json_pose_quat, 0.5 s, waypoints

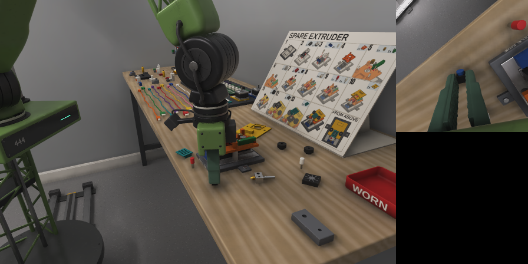R 768 -184 12, 1 0 -100, -14 99 0, 13. Base. Camera 846 -644 317, -21 90 -38, 98 20 -7
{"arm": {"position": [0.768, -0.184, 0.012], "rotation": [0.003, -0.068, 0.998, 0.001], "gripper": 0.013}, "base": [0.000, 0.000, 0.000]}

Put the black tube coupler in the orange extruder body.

{"arm": {"position": [0.781, -0.155, 0.065], "rotation": [0.001, 0.218, 0.976, 0.000], "gripper": 0.010}}
